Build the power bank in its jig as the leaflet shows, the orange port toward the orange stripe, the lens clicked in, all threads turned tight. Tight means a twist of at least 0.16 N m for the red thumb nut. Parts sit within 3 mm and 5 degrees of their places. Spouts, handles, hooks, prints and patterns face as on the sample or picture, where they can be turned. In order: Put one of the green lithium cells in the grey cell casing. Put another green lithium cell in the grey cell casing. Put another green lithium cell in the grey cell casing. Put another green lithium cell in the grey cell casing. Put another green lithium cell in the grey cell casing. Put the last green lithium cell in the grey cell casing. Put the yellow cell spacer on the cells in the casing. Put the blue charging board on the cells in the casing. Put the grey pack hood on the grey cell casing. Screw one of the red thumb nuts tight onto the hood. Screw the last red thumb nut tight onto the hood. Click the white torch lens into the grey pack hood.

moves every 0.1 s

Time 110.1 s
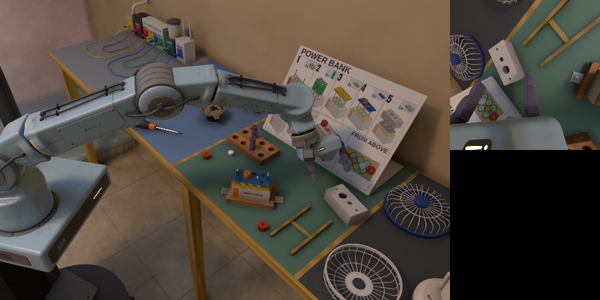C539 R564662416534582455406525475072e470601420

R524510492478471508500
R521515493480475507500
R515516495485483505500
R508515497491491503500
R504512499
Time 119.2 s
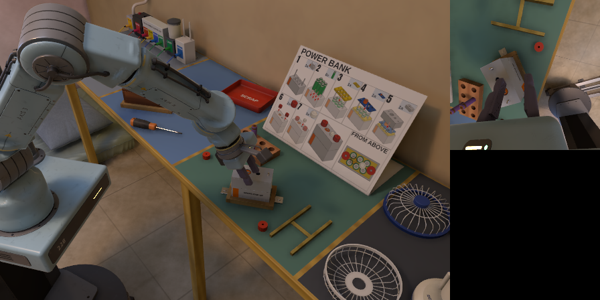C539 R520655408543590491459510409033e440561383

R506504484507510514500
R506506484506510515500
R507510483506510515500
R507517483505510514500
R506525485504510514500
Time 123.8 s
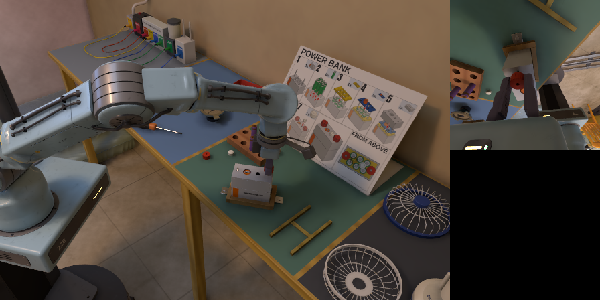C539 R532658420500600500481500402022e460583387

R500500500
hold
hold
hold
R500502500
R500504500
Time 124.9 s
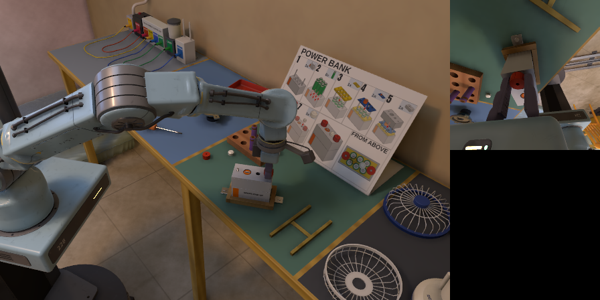C539 R532661419500600500480500402022e461585387

R497502501500524500500
R496502502500537500500e497491510
R496502503500547500500e496490513
R496502504500551500500e496491513
R497502504501552500500
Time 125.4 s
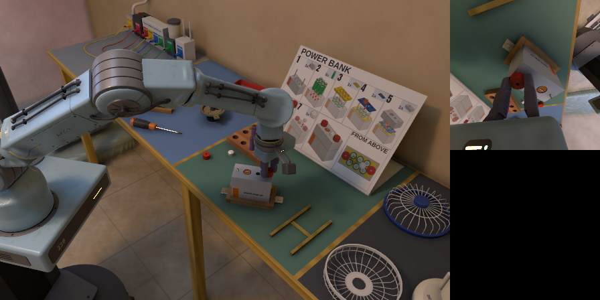C539 R530661421500600501416501446022e459581392

R498502505500552500500
R499502505500553500500
R499502505500553500500
R501502505500554500500
R502502505500554500500
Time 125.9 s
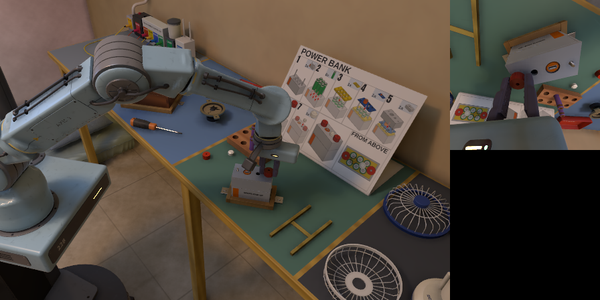C539 R530661423500600501409500541022e458578399

R503502505500555500500
R504502504500556500500
R504502503500556500500
R505502502500557500500
R505502501500558500500
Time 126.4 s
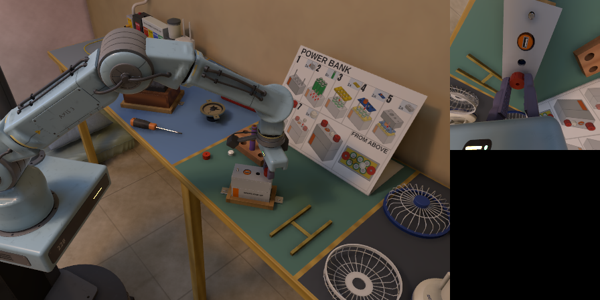C539 R532661425501600500489500599022e458577408

R506502500500559500500
R505502498500559500500
R505502497500560500500
R504502496500560500500
R503502495500559500500
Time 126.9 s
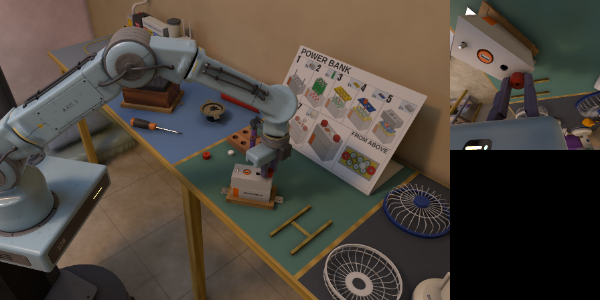C539 R535661424500600500583500556022e459579417

R502502495500560500500
R501502494500560500500e500503510
R500502494500560500500
R499502494500559500500
R497502495500559500500
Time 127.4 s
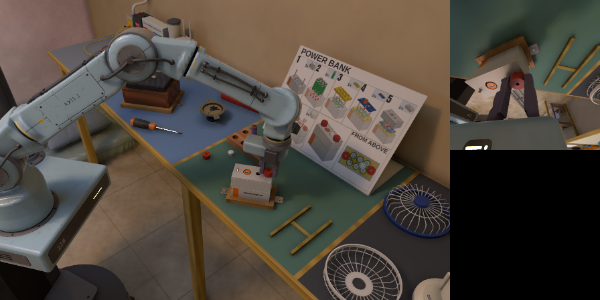C539 R535661421500600500592500461022e459581424

R496502495500559500500
R495502497500559500500
R495502497500560500500
R494502499500560500500
R494502500500559500500
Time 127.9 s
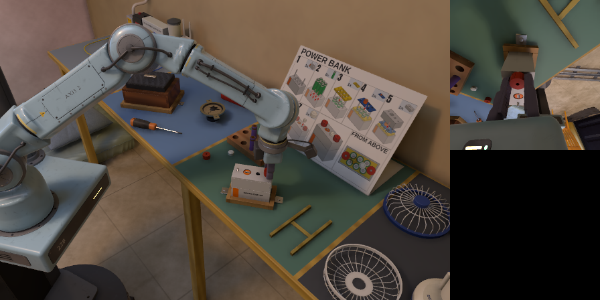C539 R532661420500600501496501400022e457582433

R495502501500550500500
R496502501500537500500e498512523
R498502501500521500500e499512520
hold
R500502500500502500500
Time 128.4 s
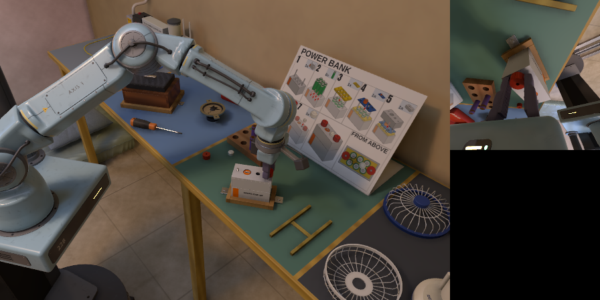C539 R531661420500600501452501412022e456586442

hold
R500502500500500500510
hold
hold
hold
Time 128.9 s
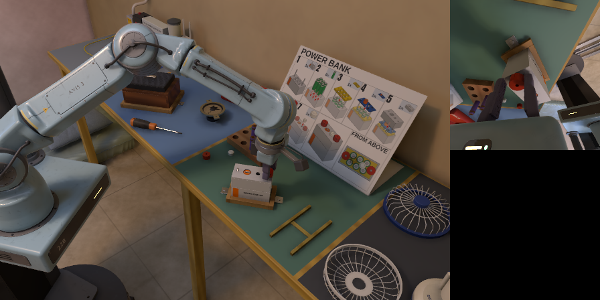C539 R531662420500600501451501413032e456587442

hold
R501499499500491500500
R501498497500478500500
R503498496500462500500
R506500497500449500500
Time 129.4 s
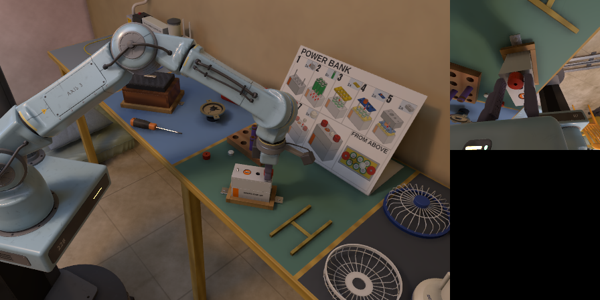C539 R532661419500600500491500400032e457585438

R508500500500443500500
R508500502500442500500
R506500504500442500500
R506500505500441500500
R505499506500441500500
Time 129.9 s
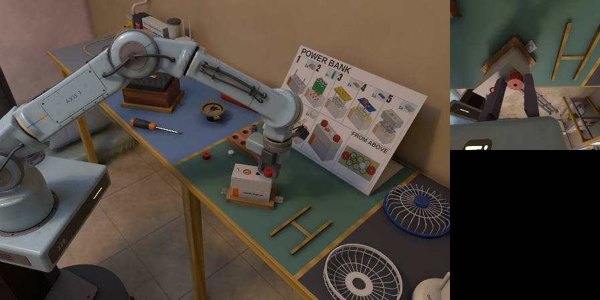C539 R535661420500600500579500438032e459583428

R504500507500442500500
R501500507500442501500
R500500507500442501500
R498500507500442500500
R497501507500442500500
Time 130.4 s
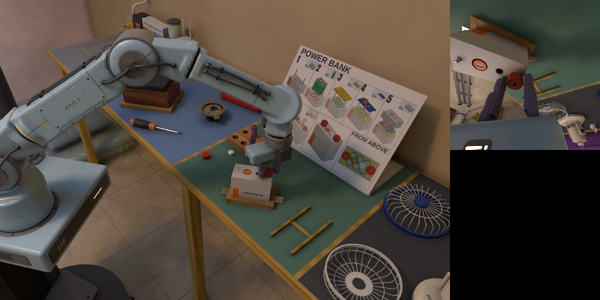C539 R536661424500600500591500541032e460581421

R495500507500441500500
R494500505500441500500
R493500503500441500500
R493500502500442500500
R492500500500442500500
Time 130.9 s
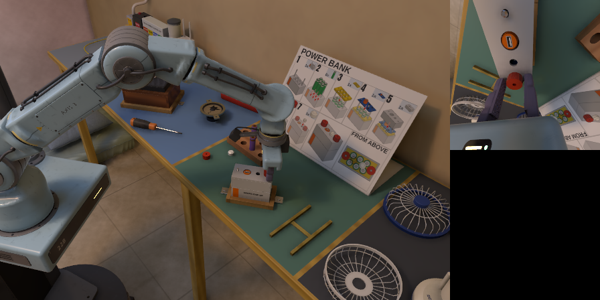C539 R533661426500600500503500600032e458578414

R492499499500443500500
R493500497500443501500
R494500496500443500500
R495500494500445500500
R496500494500447500500
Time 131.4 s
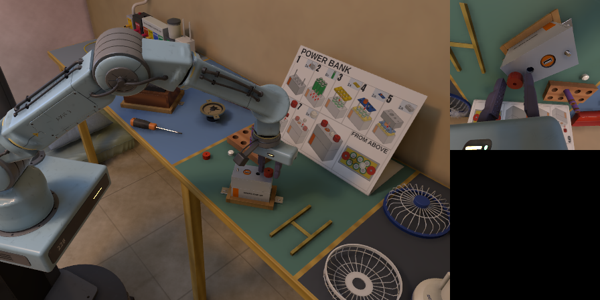C539 R529661424500600500414500551032e457576404

R498501494500447500500
R499500493500447500500
R501500492500447500500
R502500493501448500500
R503500494501449501500
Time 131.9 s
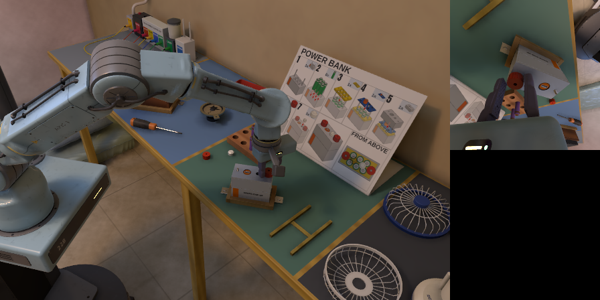C539 R529661420500600501414501448032e458578395

R504500495500449500500
R506501497500449500500e505512484
R505500499500456500500e506514484
R505500500500465500486e505511490
R503500502500479500500
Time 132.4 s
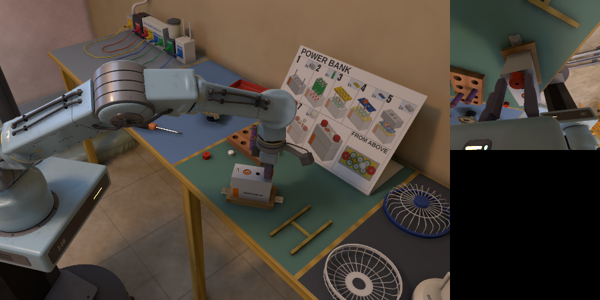C539 R532661419500600500473500404031e460584388

R501500502500492500500
hold
hold
hold
R500500500500500500490
hold
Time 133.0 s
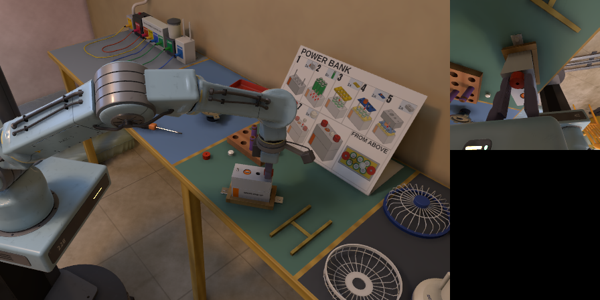C539 R532661420500600500480500402022e461584388

hold
hold
hold
R499501500500509500500
R498501501500521500500
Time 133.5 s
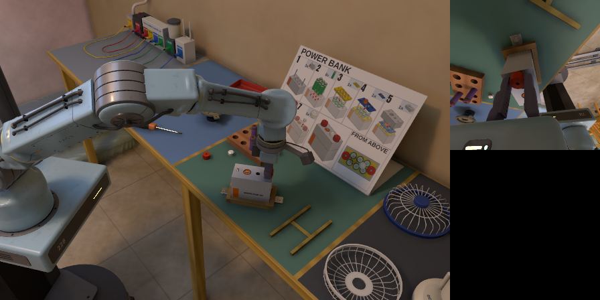C539 R532661420500600501471501404022e461584388

R497501502500533500500
R497501503500544500500
R497501503500550500500
R497502504500551500500
R498502504500550500500
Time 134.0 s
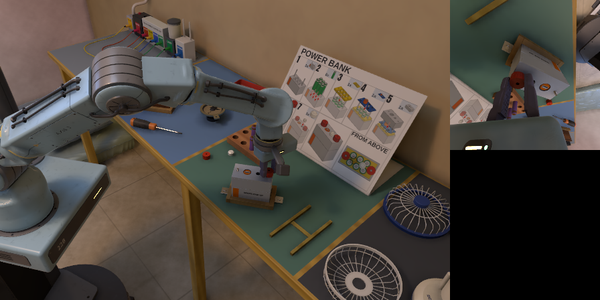C539 R530661421500600501413501450022e459580393

R499502505500552500500
R500502505500553500500
R501502505500553500500
R501502505499552500500
R502502505499554501500e501500514
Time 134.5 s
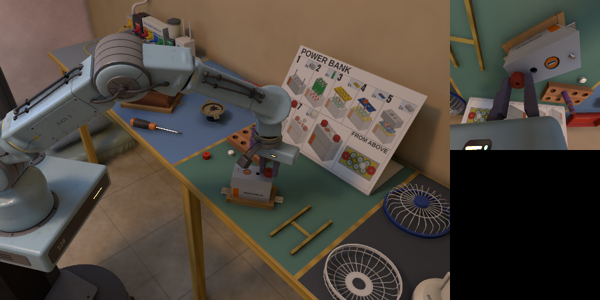C539 R530661424501600500415500553022e458577401

R503502504500555501500
R504502503500556500500
R505502503500556500500
R505502501500557500500
R505502500500558501500
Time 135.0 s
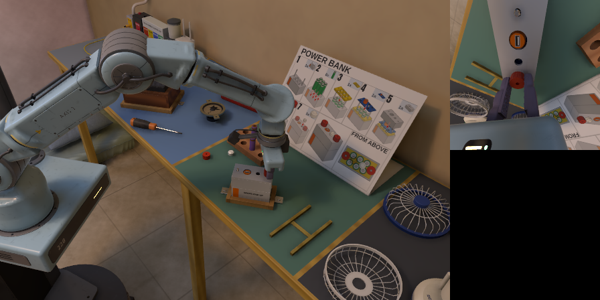C539 R532661425501600500494500600022e459578409

R505502499500558501500
R505502498500559500500
R504502497500559500500
R504502496500558500500
R503502495500559500500
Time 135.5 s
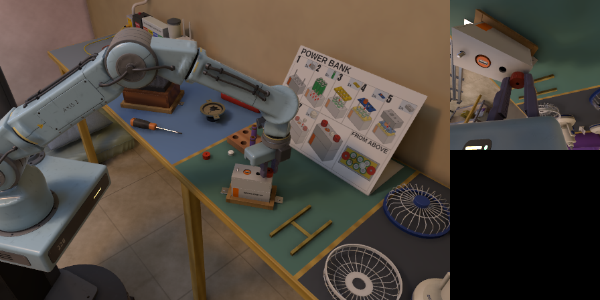C539 R535661424500600500591500541022e459580417

R501502495500559500500
R500502495500559500500
R499502495500558500500
R498502495500559500500
R497502496500559500500
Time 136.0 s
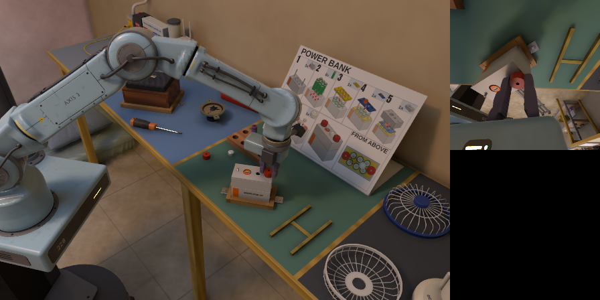C539 R535661421500600500578500437022e459581425

R496502496500559500500
R495502497500559500500e497502514
R495502499500559500500
R495502500500558500500
R495502501500552500500
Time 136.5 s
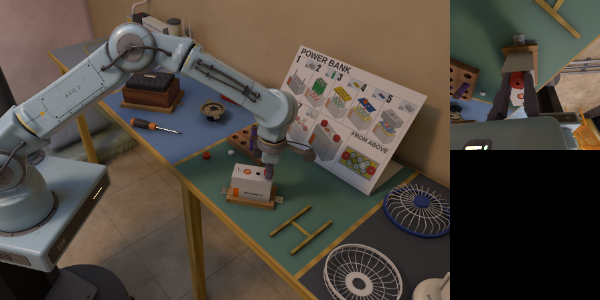C539 R532661420500600501480501402022e457582434

R496502501500541500500e498510523
R498502501500526500500e499512522
hold
R500502500500502500500
hold
hold
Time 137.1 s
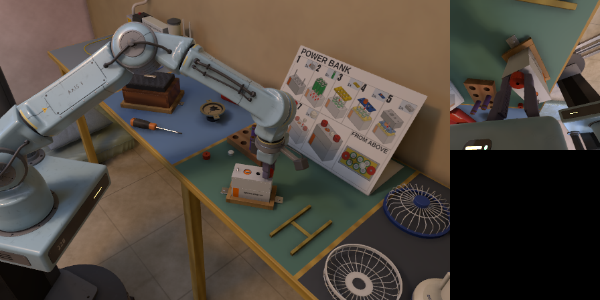C539 R531661420500600501451501413022e456586441

R500502500500500500510
hold
hold
hold
R500500499500493500500e500503503
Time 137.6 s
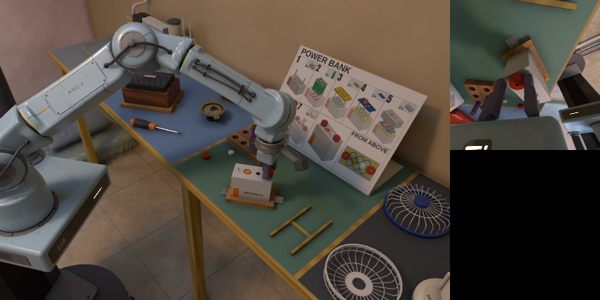C539 R531662420500600501450501413032e456586441

R501499497500481500500
R503499496500467500500e502498492
R505499496500453500500
R507501499500445500500
R508500501500442500500
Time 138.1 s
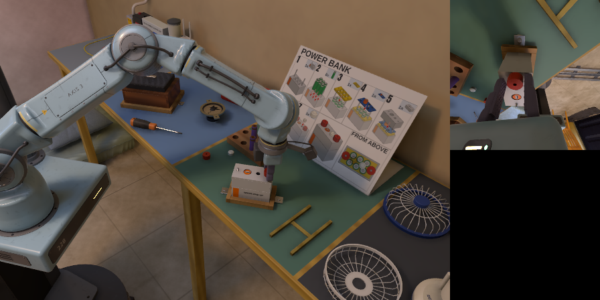C539 R533662419500600501517501401032e458585436

R507499503500441500500
R506499505500441500500
R505500506500441500500
R504500506500441500500
R502500507500442500500
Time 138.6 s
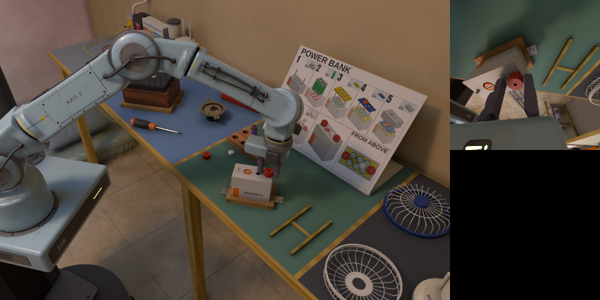C539 R536661421500600500596500471032e459583427

R501500508500443500500
R499500508500441500500
R497500507500442500500
R495500506500442500500
R494500505500442500500
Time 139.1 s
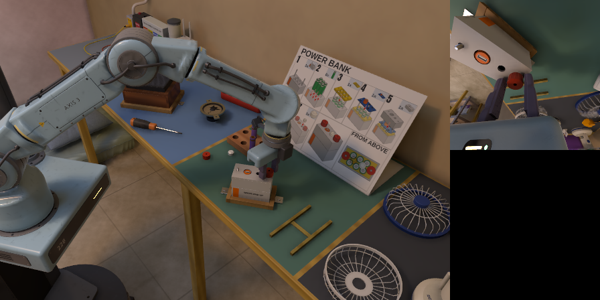C539 R535661425500600501569499572032e459580420

R494500504500442500500
R493500503500441500500
R492500501500441500500
R492500499500442500500
R493500497500443500500
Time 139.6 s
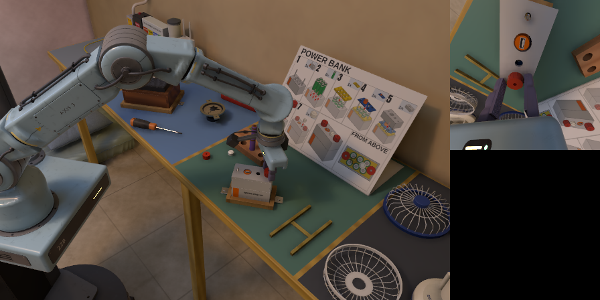C539 R532661426500600501478499598032e458577411

R494500496500443500500
R494500495500444500500
R496500494500444500500
R497500493500445500500
R499500493500446500500
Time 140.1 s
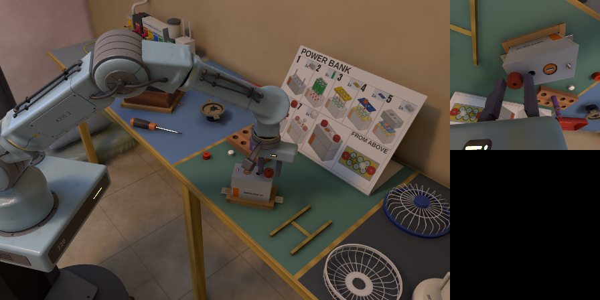C539 R529661423500600500402500518032e457576402

R500500493500447500500
R502500493501449500500
R503500493501449500500
R504500494500449500500
R505501497500449500500e506513482
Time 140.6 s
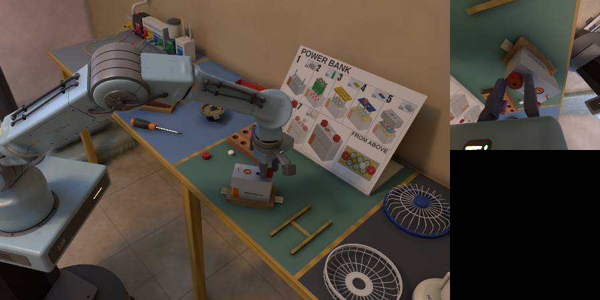C539 R530661420500600500430500428032e459579393

R506501499500454500500e507518477
R505500499500463500500e506515483
R503499502500476500486
R501500502500490500500
hold
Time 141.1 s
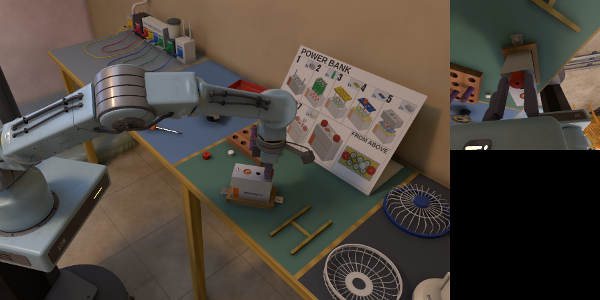C539 R532661419500600500480500402022e461585387

hold
R501500500500500500492
hold
hold
R500500500500500500504
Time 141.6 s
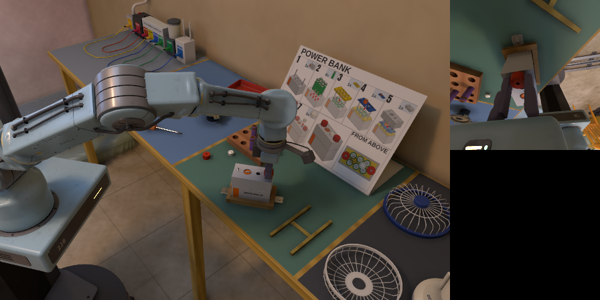C539 R532661420500600500481500402021e461585387

R499501500500507500500
R498501500500518500500
R497501501500531500500e497492509
R496501502500542500500
R496501503500549500500
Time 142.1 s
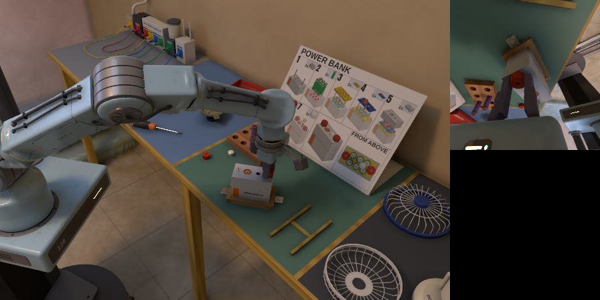C539 R531661420500600501449501414021e460582390

R496502504500551500500
R497502504500551500500
R498502505500552500500
R499502505500553500500
R500502505500553501500
